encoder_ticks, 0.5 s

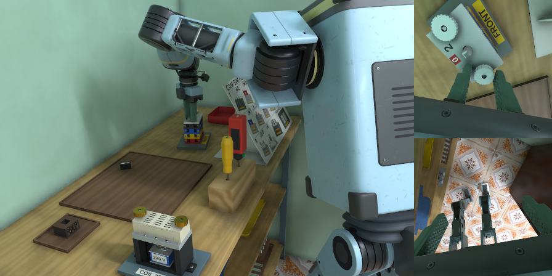R joints 101 37 -57 131 -77 115 -85, 330 -157 301, 0 0 -100, 0 -100 0, 110. L joints -49 132 43 85 109 -63 -42, 527 393 118, -2 1 -100, -93 -38 2, 33. Torso joints 459. Base. Camera -723 545 572, 91 -15 -39, -18 -98 -4
3199,2471,1400,3542,1177,3360,1081,110,1496,3546,2534,3021,3287,1331,1574,33,459,0,0,2048

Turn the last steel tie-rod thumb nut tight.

3199,2471,1400,3542,1177,3360,1081,110,1537,3578,2455,3025,3340,1375,2282,33,459,0,0,2048
